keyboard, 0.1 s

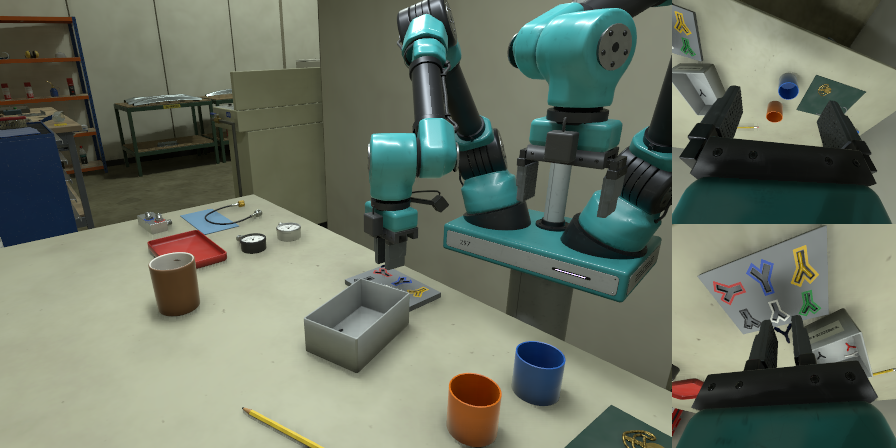R 88 356 771, -1 100 -1, 50 0 -87, 21. L 302 190 590, 0 100 0, 69 0 -72, 94. Camera 435, -1 35 94, 100 3 0

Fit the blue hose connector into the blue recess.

R> d6 w9 e1 x2
